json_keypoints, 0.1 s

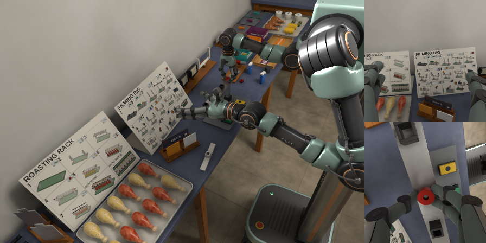R 515 -234 168, -1 1 -100, -96 27 1, 19, tips 0 -19 146, 12 17 147, -12 16 147. L 452 238 383, 98 -7 -18, -10 -99 -11, 126, tips 0 75 145, 12 -74 147, -12 -74 147. Base. Camera 56 848 1000, 43 -58 -69, -86 -51 -11
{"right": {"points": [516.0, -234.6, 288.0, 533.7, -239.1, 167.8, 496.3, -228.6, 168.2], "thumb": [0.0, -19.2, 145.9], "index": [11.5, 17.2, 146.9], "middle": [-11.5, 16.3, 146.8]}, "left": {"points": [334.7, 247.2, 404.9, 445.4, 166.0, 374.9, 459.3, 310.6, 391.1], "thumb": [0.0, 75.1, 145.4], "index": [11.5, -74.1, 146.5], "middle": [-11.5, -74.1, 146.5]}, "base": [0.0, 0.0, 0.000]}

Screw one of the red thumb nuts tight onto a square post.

{"right": {"points": [515.1, -236.3, 287.9, 522.0, -242.2, 167.8, 506.6, -228.4, 168.0], "thumb": [0.0, 0.0, 137.3], "index": [11.5, 3.0, 140.9], "middle": [-11.5, 2.2, 140.8]}, "left": {"points": [334.8, 247.1, 404.7, 445.5, 166.0, 374.8, 459.4, 310.5, 391.2]}, "base": [0.1, 0.0, 0.000]}
